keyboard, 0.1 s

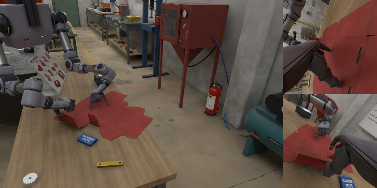R -385 574 895, 19 95 25, 68 -31 66, 26, tips 16 19 108, 24 75 110, 5 43 74, -11 40 66, -27 38 59. L -268 651 1105, 21 86 -46, 87 5 50, 72, tips 15 13 122, 26 -105 125, 5 -44 74, -11 -40 67, -27 -38 59. Base. Camera 1447, 1 45 89, 100 -1 0

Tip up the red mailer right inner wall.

R> a6 f1 s10 x2 L> x15
